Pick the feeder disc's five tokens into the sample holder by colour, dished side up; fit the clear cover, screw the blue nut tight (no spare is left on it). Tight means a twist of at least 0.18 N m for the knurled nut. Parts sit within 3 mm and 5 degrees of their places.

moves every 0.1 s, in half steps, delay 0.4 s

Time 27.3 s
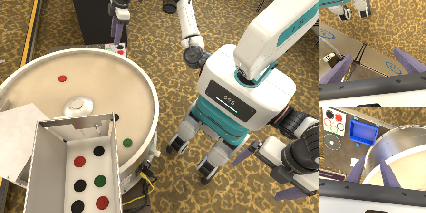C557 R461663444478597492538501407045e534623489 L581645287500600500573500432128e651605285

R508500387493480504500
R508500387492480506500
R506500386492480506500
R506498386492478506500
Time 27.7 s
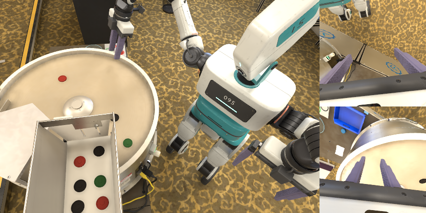C557 R462662420475596486552501415045e526619484 L581645287500600500573500432128e651605285

R506498386492478506500e472462442
R508498387492480506500
R508498385490480506500
R506506386490480506500
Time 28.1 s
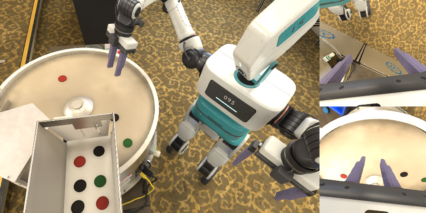C557 R465662395474594479564500423045e516614474 L581645287500600500573500432128e651605285

R505516390492480506500e461492438
R505524407493486504500e457504445
R502526431494492501500e462512458
R498516463496496501500e476510478
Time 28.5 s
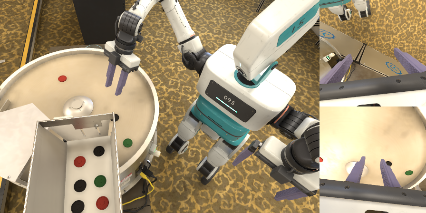C557 R467662370474592471575500434045e510606460 L581645287500600500573500432128e651605285

hold
R500500498
R500500500
R498504500
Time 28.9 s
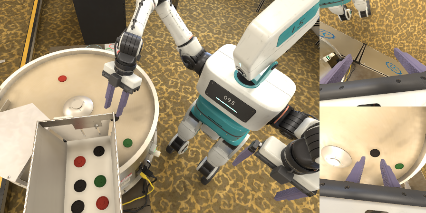C557 R469667350475591465582500442045e502605447 L581645287500600500573500432128e651605285

R496522499
R496542499
R498538500
R500524500
